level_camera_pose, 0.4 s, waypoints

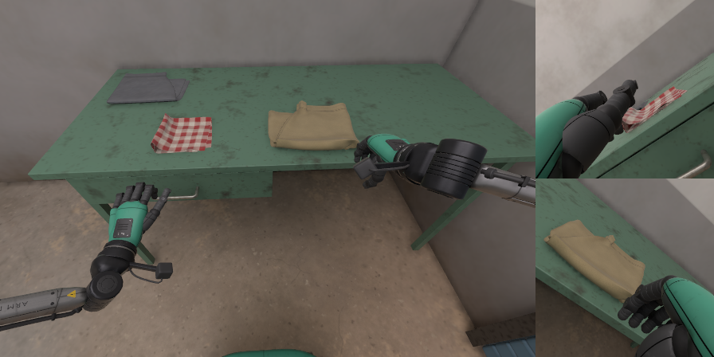R 218 377 362, -1 96 26, -4 -26 96, 50, tips 15 15 125, 21 79 126, 4 79 125, -13 80 122, -27 82 110. L -286 498 340, -3 68 73, 4 73 -68, 0, tips 64 -96 80, 23 -81 105, 5 -84 111, -13 -79 106, -32 -69 91. Base. Head -3 42. Camera 1311, 0 75 67, 100 -1 0
R554594341499596526496474596050t500500500i500500500m500500500r500500500l500500500 L429625335497568573504573432000t500500500i500500500m500500500r500500500l500500500 B500500500 E500500

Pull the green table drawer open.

L428651359496560580505580440000m500500499 E501499
